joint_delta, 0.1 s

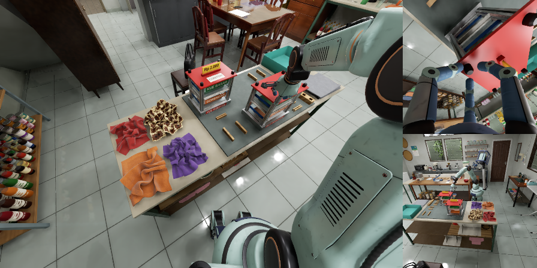R joints 10 17 96 -11 37 30, 560 -134 1066, 35 -20 -91, 77 -49 41, 33, tips 0 -23 146, 22 12 147, -22 12 147. Torso joints 270. Base. Camera 43 213 1507, 55 3 -84, 5 -100 0

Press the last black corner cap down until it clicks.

R507515461536555464492t500502501i495497500m505497500
